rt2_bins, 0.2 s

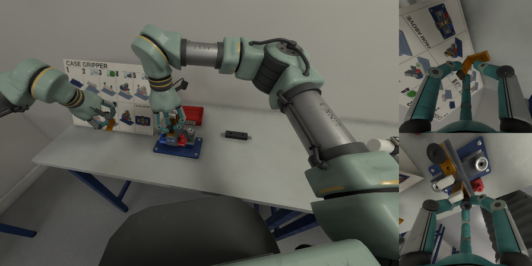R 474 36 161, 0 0 -100, -96 -27 0, 19, tips 0 -17 145, 15 9 146, -15 9 146. L 583 278 148, 52 -5 -85, -85 8 -53, 24, tips 0 26 147, 16 -7 148, -16 -7 148. Base. Camera 106 -10 504, 68 -10 -72, -15 -99 0

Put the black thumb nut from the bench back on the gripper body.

0 128 128 129 128 128 133 248 128 128 128 128 128 128 128 128 128 128 128 128 128 128 128 237 128 128 128 128 128 128 128 128 128 128 128 128
